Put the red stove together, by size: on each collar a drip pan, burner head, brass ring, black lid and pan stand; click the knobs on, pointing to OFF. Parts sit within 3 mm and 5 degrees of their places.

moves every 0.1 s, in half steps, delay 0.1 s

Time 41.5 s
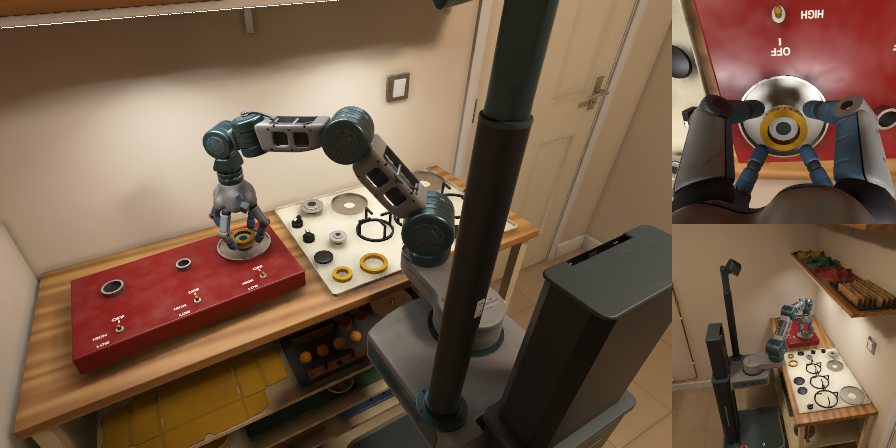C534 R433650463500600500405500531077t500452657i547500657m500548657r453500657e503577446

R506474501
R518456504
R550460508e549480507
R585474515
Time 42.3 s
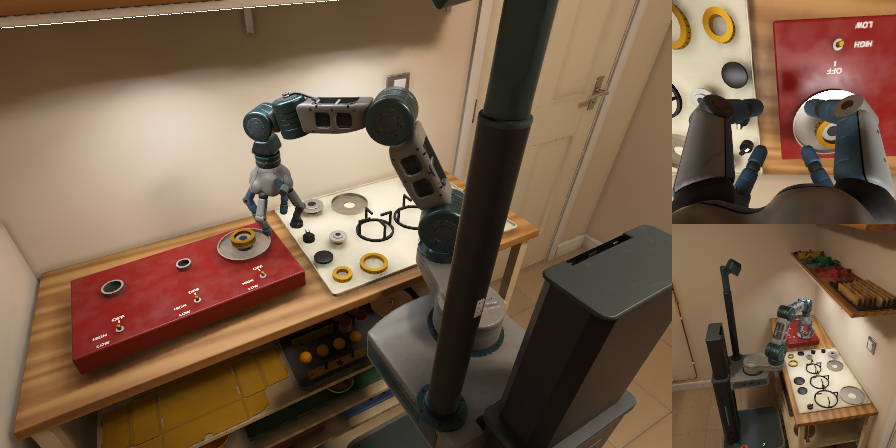C534 R459642468499600501405499531079t500451658i549500657m500549657r452500657e525568447

R629504525
R628506524
R628508524
R628508524
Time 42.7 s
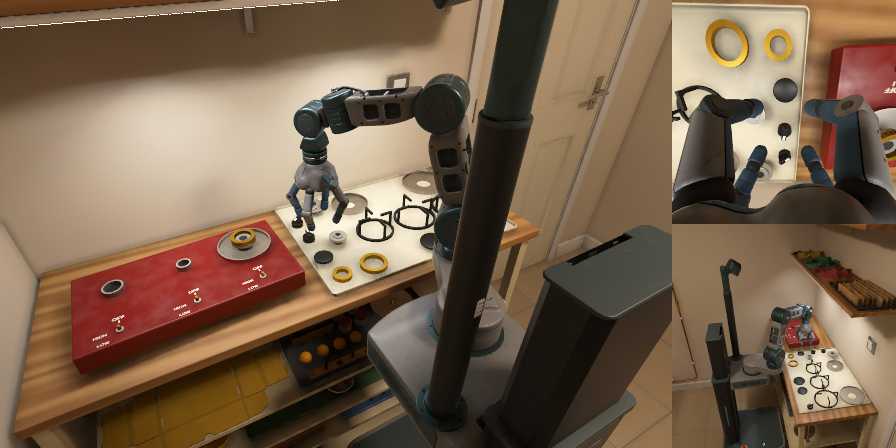C534 R483643473499600500405499530079t500451658i549500657m500549657r452500657e549562446

R629510525
R628512524
R628512524
R628514524
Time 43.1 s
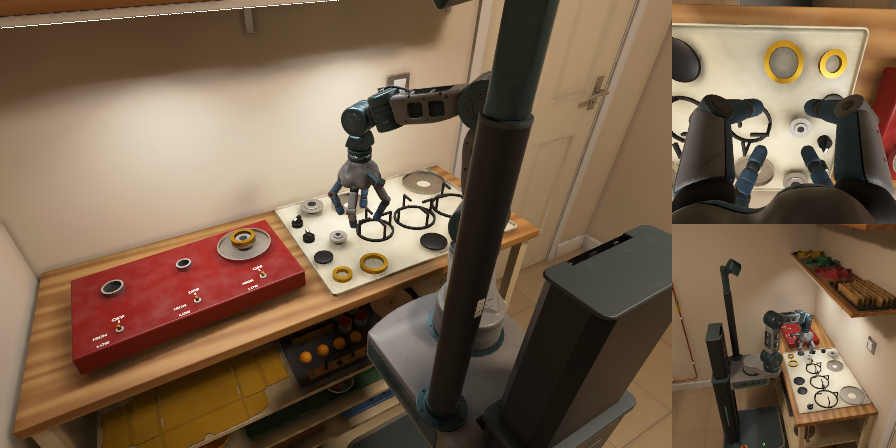C534 R513645478499600500405499530079t500451658i549500657m500549657r452500657e569560440

R628514524
R628516524
R628518524
R626518525
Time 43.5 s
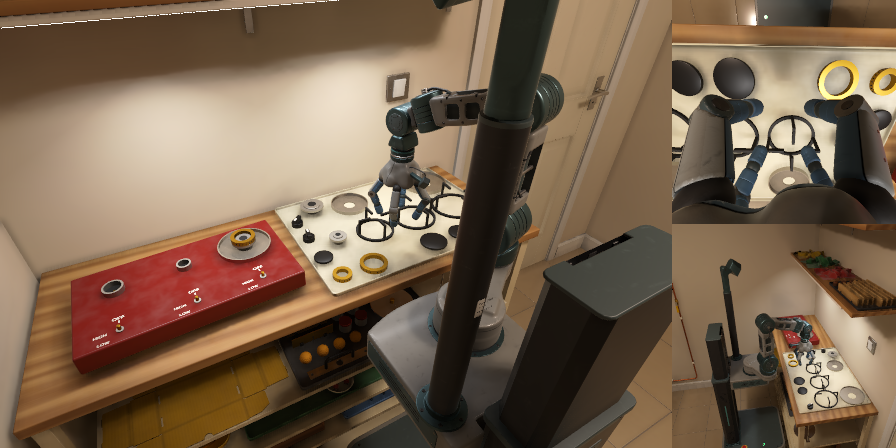C534 R537648483499600500405499530079t500451658i549500657m500549657r452500657e584559433

R625520523
R622522523
R617524522e527500493
R606526520
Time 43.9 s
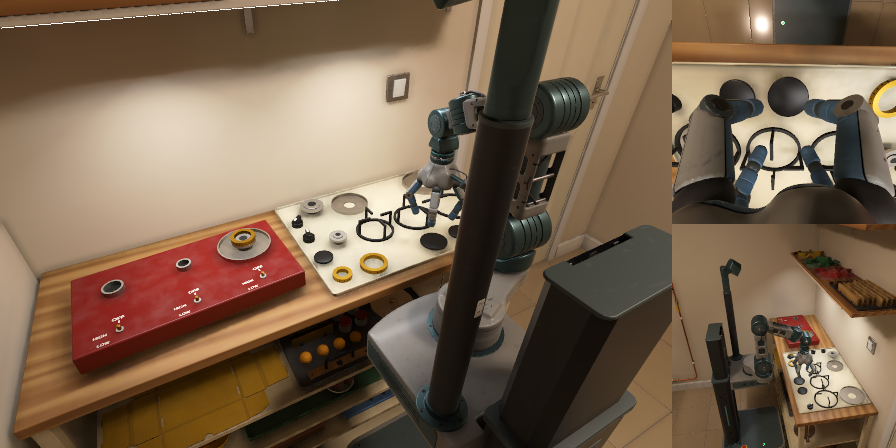C534 R567653488499600500405499530079t500451658i549500657m500549657r452500657e591559427

R587526514
R564524513
R541522510
R526520506
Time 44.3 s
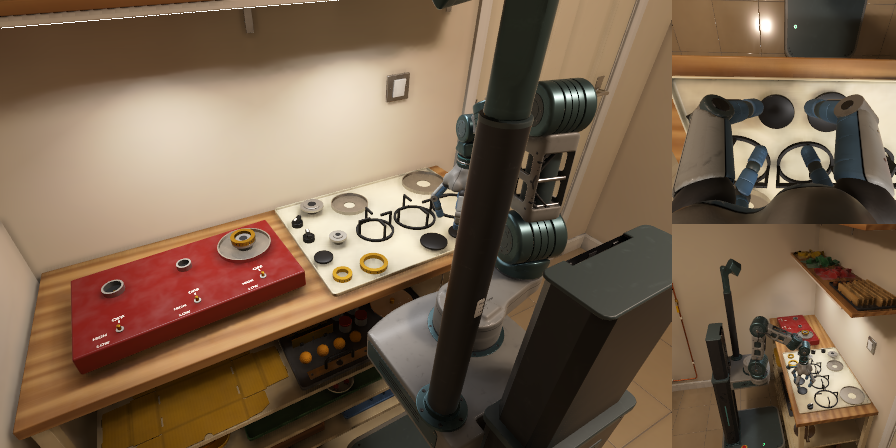C534 R583658491499600500405499530079t500451658i549500657m500549657r452500657e595559428

R511512502
hold
hold
R500502500
R500520500
